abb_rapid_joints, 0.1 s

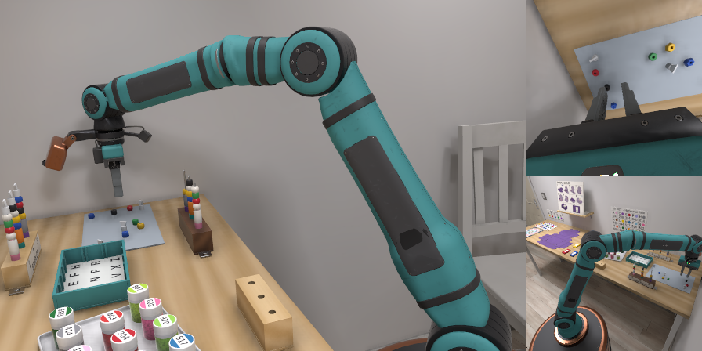R joints 64 23 78 0 78 -46, 418 -745 73, 0 0 -100, 31 95 0, 27. Base. Camera 796 363 379, -58 -77 -25, -79 62 -6
MoveAbsJ [64.4,23.3,78.4,0.1,78.2,-46.1], vmax, fine, tool0;
g_MoveTo 26.8;
Set_base [0.0,0.0,0.0];

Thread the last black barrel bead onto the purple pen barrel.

MoveAbsJ [64.5,25.8,76.4,0.1,77.3,-46.2], vmax, fine, tool0;
Set_base [0.1,0.0,0.0];
